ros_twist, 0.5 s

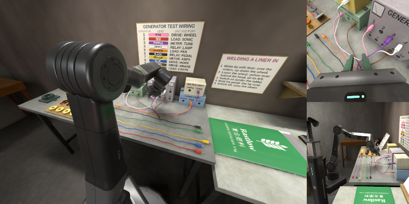R 364 -466 130, 60 -13 -79, -20 -98 0, 26. Base. Head -42 34. Camera -105 -61 500, 61 -55 -57, -67 -74 0

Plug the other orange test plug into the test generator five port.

twist: {linear: {x: 0.178, y: 0.151, z: -0.032}, angular: {x: 0.01, y: 0.00, z: 0.69}}
gripper: {position: 0.026}
cmd_vel: {linear: {x: 0.000, y: 0.000}, angular: {z: 0.000}}
head: {pan: 0.00, tilt: 0.00}
